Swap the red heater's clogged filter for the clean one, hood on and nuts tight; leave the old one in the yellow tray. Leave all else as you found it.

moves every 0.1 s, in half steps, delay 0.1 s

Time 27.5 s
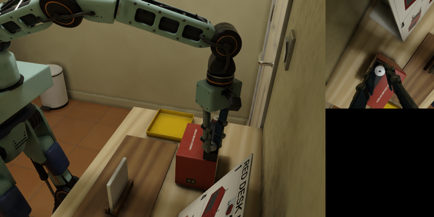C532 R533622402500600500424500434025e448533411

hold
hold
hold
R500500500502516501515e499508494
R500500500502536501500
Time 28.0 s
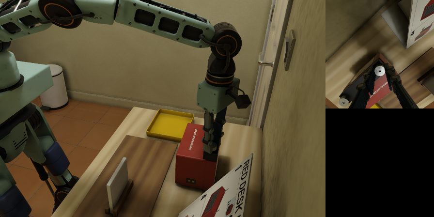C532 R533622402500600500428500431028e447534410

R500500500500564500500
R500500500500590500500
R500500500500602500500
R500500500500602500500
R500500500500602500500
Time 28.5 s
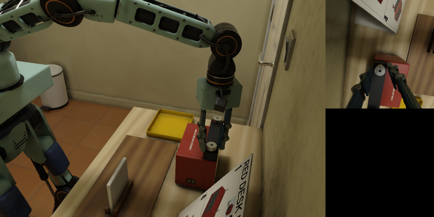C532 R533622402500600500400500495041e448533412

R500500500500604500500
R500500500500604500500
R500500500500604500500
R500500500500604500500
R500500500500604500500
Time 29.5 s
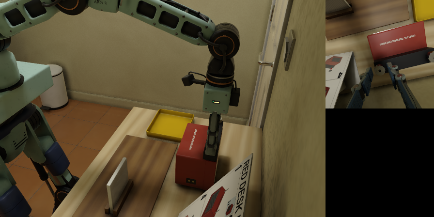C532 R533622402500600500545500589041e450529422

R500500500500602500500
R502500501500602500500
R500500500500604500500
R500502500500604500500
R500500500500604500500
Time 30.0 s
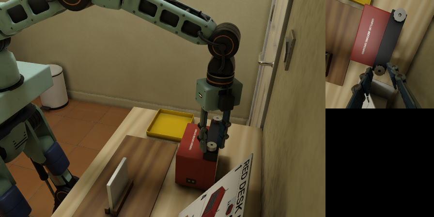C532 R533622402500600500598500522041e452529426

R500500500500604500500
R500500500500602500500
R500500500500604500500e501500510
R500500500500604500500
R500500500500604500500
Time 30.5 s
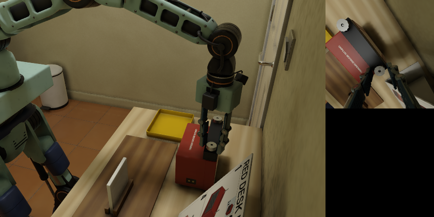C532 R533622402500600500564500423041e453530430

R499500502500596500500
R500500500500560500500
R500500500498520499500
R500500500
hold
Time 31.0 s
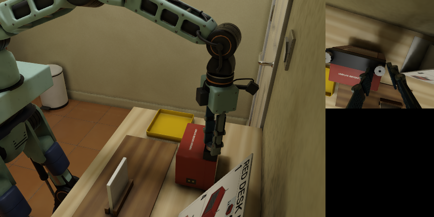C532 R533622402500600500523500403041e453530433

R499500497500500500475
hold
R500500500
hold
hold
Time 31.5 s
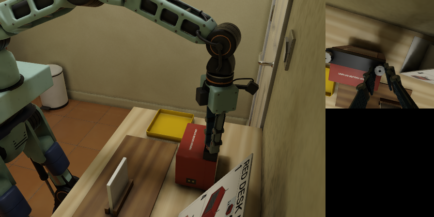C532 R533622402500600500523500403025e453530433

hold
R500500500500494500500
R500500500500466500500
R500500500500434500500
R500500500500410500500
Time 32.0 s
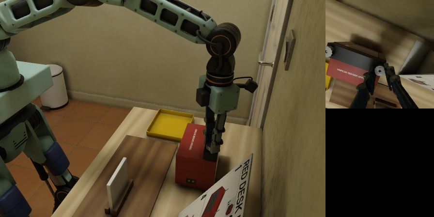C532 R533622402500600500547500412024e453529432

R500500500500398500500
R500500500499394502500
R500500500499390502500
R500500500500390500500
R501500498500392500500
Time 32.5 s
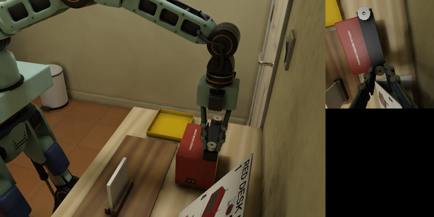C532 R533622402500600500599500483024e452529428

R501500498500390500500
R501500498500390500500
R501500498500392500500
R501500498499392502500
R501500498499390502500
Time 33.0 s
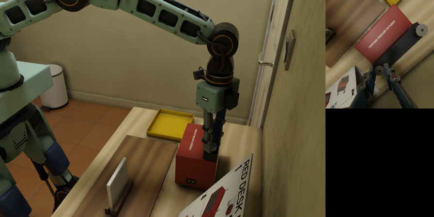C532 R532622402500600500557500582024e450529423

R501500498500390500500
R501500498500390500500
R501500498500392500500
R503500499500392500500
R503500499500390500500
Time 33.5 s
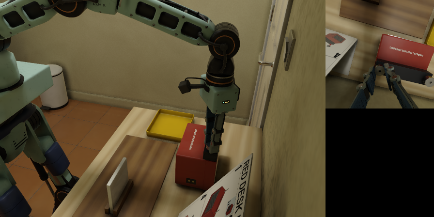C532 R533622402500600500457500590024e449530418

R502500501500392500500
R500500500500392500500
R500500500500390500500
R500500500500392500500e495510478
R500500500500392500500
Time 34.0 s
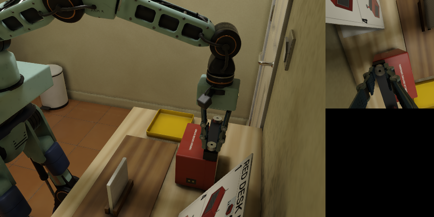C532 R533622402500600500402500520024e448531415

R500500500500390500500
R500500500500390500500
R500500500500398500500
R500500500500436500500
hold
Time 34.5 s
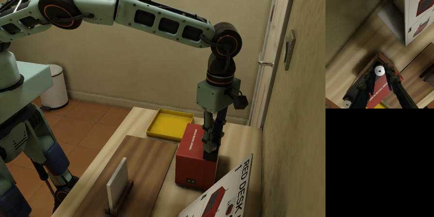C532 R533622402500600500431500428024e447534410

hold
hold
R500500500500516500516
R502500501500536500500
R502500501500564500500
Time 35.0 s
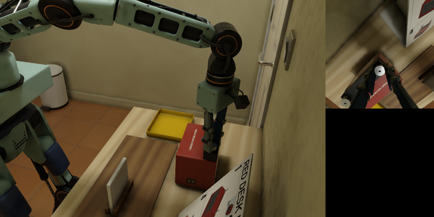C532 R533622402500600500422500437033e447534411

R500500500500590500500
R500500500500600500500
R500500500500604500500
R500500500500604500500
R500500500500604500500
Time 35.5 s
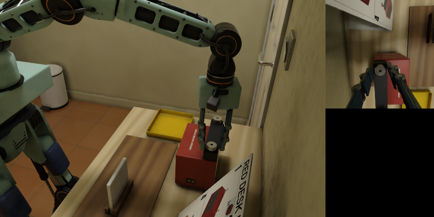C532 R533622402500600500403500525040e448531414

R500500500500602500500
R502500501500602500500
R500500500500604500500
R500500500500604500500
R500500500500602500500
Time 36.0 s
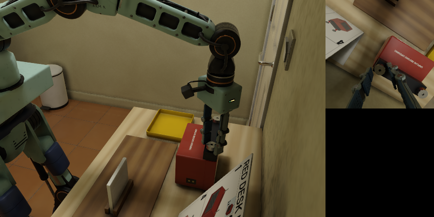C532 R533622402500600500467500595040e449530419

R500500500500604500500e504498509
R500500500500604500500
R498500499500604500500
R500498500500602500500
R502500501500604500500
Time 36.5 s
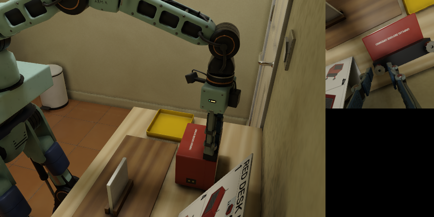C532 R533622402500600500561500580040e451529423

R500500500500604500500
R499500502500602500500
R500500500500604500500
R500500500500604500500
R500500500500602500500
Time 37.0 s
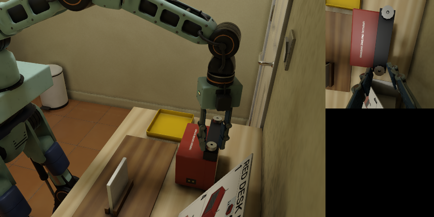C532 R533622402499600500600501492040e452530427

R500500500500604500500
R500500500500604500500
R500500500500602500500
R500500500498604499500
R499500502498596499500
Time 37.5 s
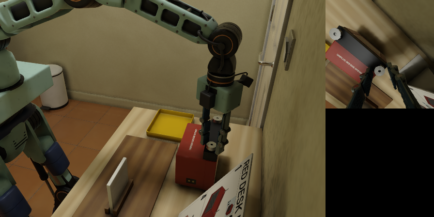C532 R533622402500600500548500412040e453530432

R500500500500558500500
R500500500500520500500
hold
hold
R500500500500498500476
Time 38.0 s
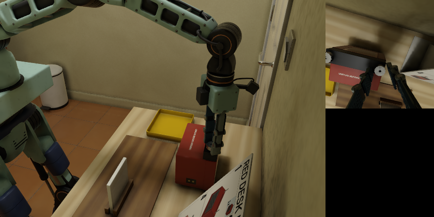C532 R533622402500600500523500403040e454530433

hold
hold
hold
hold
hold
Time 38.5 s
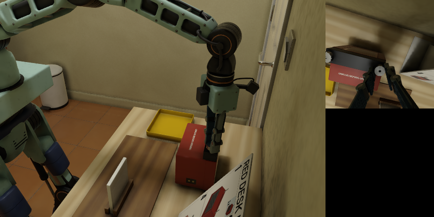C532 R533622402500600500524500403026e454530433

R500500500500494500500
R500500500500468500500
R500500500500436500500
R500500500500412500500
R500500500500398500500
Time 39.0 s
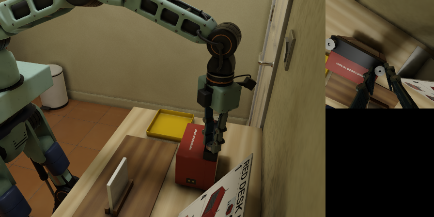C532 R533622402500600500555500416026e453530432

R500500500500392500500
R500500500500390500500
R501500498500392500500
R501500498500392500500
R503500499500392500500
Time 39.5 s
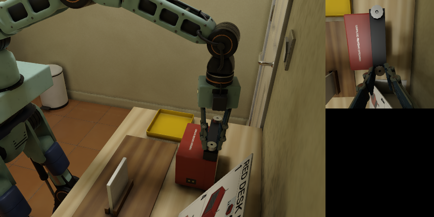C532 R533622402500600500600500504026e452529428

R503500499500392500500
R503500499500392500500
R503500499500392500500
R503500499500390500500
R503500499500392500500e495506478
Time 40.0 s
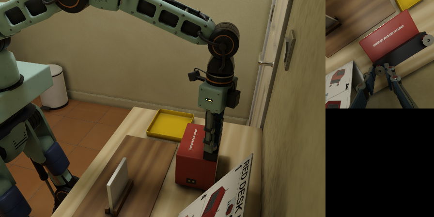C532 R532622402500600500538500593026e450529422

R502500501500392500500
R503500502498390499500
R503500502500390500500
R503500502500392500500
R503500502501392498500
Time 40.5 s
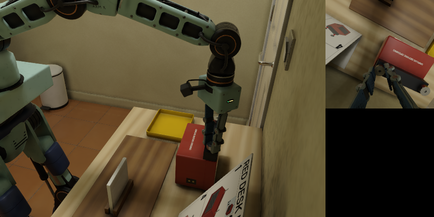C532 R533622402499600500440500580026e449531417

R503500502501390498500
R502500504500390500500
R502500504500392500500
R501500503501392498500
R501500503503392499500
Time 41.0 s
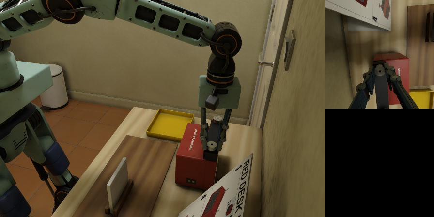C532 R533622402500600499401500488026e448532413

R501500503502390501500
R501500503500398500500
R501500503500438500500
hold
hold
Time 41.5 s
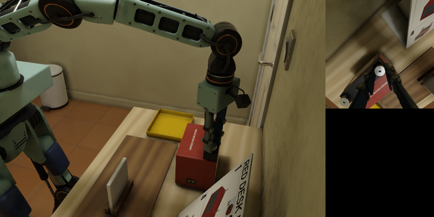C532 R533622402500600500431500427026e447533411

R501500503500500500500
R501500503500502500514
R501500503502516501500
R501500503502536501500e501506498
R498502499500566500500
R497502498500592500500
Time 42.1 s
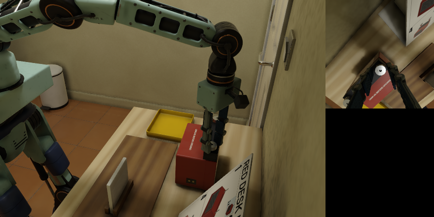C532 R533622403500600501419500442040e447533411

R500498500500606500500
R502498501500606500500
R500500500500606500500
R498500499500606500500
R500500500500606500500
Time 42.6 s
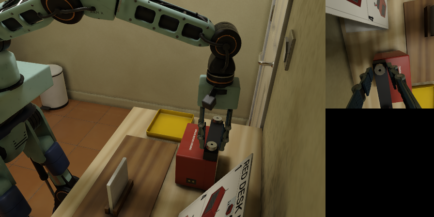C532 R533622402500600500407500537040e448531415

R500500500500606500500
R500500500500606500500
R500500500500606500500
R500500500500606500500
R500500500500606500500
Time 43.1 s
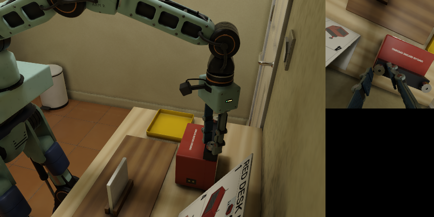C532 R533622402500600500482500598040e450529420

R500500500500606500500
R500500500500608500500
R500500500500606500500
R500500500500606500500
R500500500501606498500
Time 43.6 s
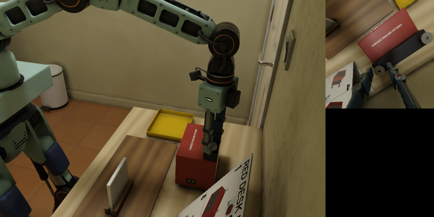C532 R533622402500600500574500567040e451529425

R500500500501606498500
R500498500500606500500e504502509
R500500500500608500500
R500502500500606500500
R500500500500606500500
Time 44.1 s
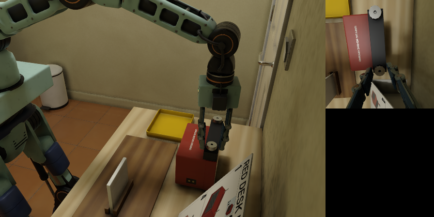C532 R533622402500600500596500471040e452529428

R500500500500606500500
R500500500500598500500
R500500500500562500500
hold
hold
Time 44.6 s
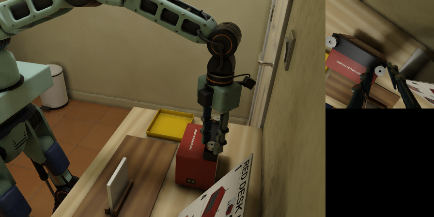C532 R533622402500600500548500412040e453530432

R500500500500500500500
hold
hold
R500500500500498500476
hold
R500500500500500500500
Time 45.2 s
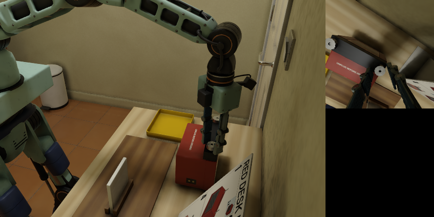C532 R533622402500600500548500412034e453530432

hold
hold
hold
R499500502500494500500
R499500502500468500500
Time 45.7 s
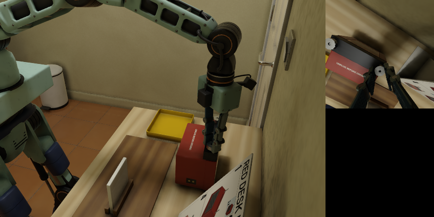C532 R533622402500600500550500413024e453530432

R500500500500436500500
R500500500500412500500
R500500500500402500500
R500500500500398500500
R500500500500398500500
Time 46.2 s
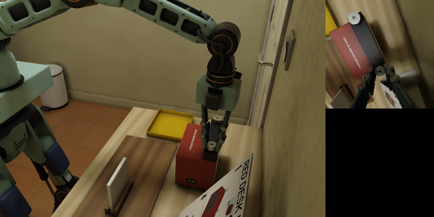C532 R533622402500600500594500466024e452529429

R500500500500398500500
R500500500500398500500
R502500501500396500500
R502500501500398500500
R502500501500398500500
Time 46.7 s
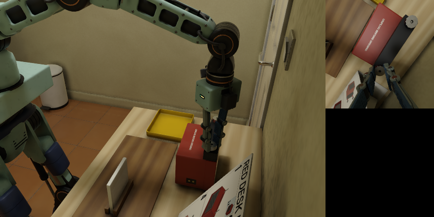C532 R532622402500600500574500567024e451529424

R502500501500396500500
R502500501500396500500
R502500501500398500500
R502500501500396500500
R503500502500396500500
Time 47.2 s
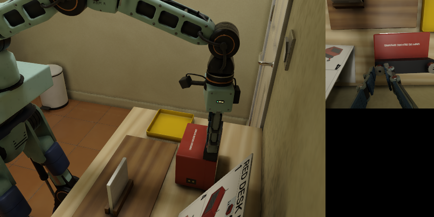C532 R532622402500600500485500599024e449530419

R503500502500396500500
R503500502500398500500
R502500504500398500500
R502500504500396500500
R501500503500396500500e494506480
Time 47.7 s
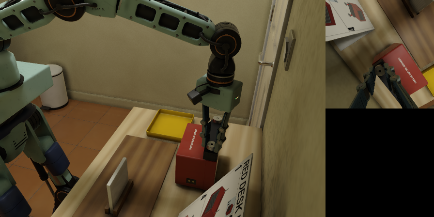C532 R533622402499600500409499542024e449531416

R501500503501398498500
R501500503501398498500
R501500503500396500500
R501500503500396500500
R501500503502404501500
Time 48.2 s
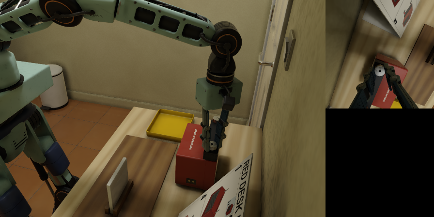C532 R533622402500600499410500456024e448533412

R501500503502442501500
R499500502500480500500
hold
hold
hold
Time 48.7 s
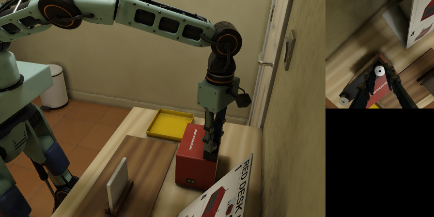C532 R533622402500600499432499427024e447533410

R499496502
R499492502
R499488502
R499488502
R499490502
R499490502
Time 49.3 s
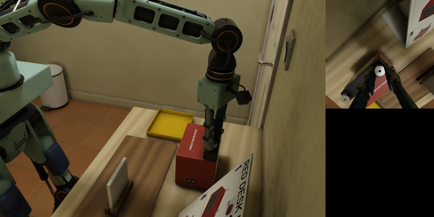C532 R533619402500600499431499427024e447532411

hold
R501498498
R501500498
hold
R500498500500504500500
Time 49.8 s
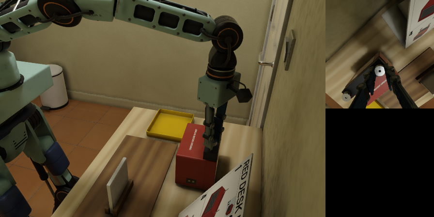C532 R533618402500600500431500427024e447532411

R497492501500520500500
R493488503500540500500
R483490508500562500500
R473494514500576500500
R463498517500586500500
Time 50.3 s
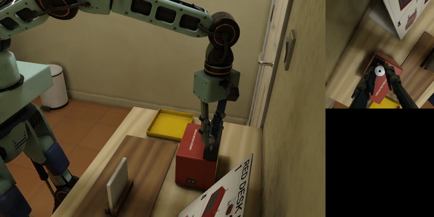C532 R529617404500600500407500464024e444526412

R461502518500590500500
R461506518502592501500
R465508518502592501500
R473514514500592500500
R482522510500590500500
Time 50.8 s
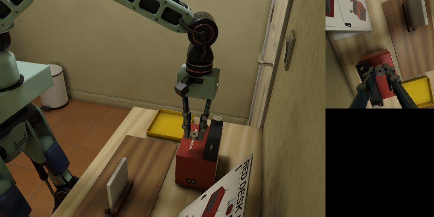C532 R520619409500600500413500548024e439514416

R491528504500582500500e504500512
R497528501500572500500
R499526502502562501500
R499524502500548500500
R500524500500528500500
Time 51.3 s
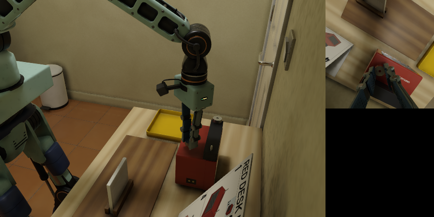C532 R518625410500600500456500590024e441515419

R500524500
R500516500
hold
hold
hold
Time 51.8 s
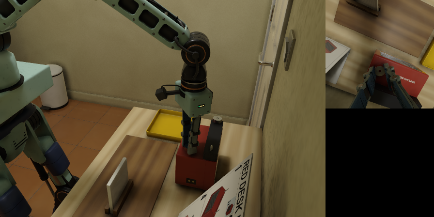C532 R518629410500600500463500593024e442517420

R500500500500500500518
hold
hold
hold
R500498500500504500500
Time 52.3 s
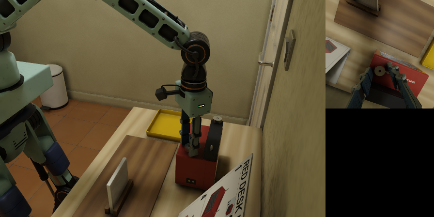C532 R518629410500600500463500593042e442517420

R500488500500522500500
R500478500500544500500
R500466500500564500500
R502460501500580500500
R505458503500590500500
